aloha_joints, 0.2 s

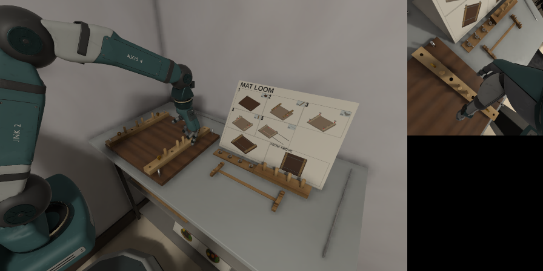R joints 1 20 100 60 81, 548 31 117, -9 59 -80, 12 -79 -60, 71, tips 15 -12 123, 15 105 124, 7 44 74. Torso joints 486. Base. Camera 194 -486 526, 55 61 -57, 73 -69 -4
[0.009, 0.352, 1.738, 1.052, 1.409, 0.74, 0.015, -0.012, 0.123, 0.015, 0.105, 0.124, 0.007, 0.044, 0.074, 0.486, 0.000, 0.000, 0.000]

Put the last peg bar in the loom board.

[0.009, 0.349, 1.743, 1.038, 1.375, 0.67, 0.015, -0.004, 0.125, 0.015, 0.098, 0.126, 0.007, 0.043, 0.074, 0.486, 0.000, 0.000, 0.000]
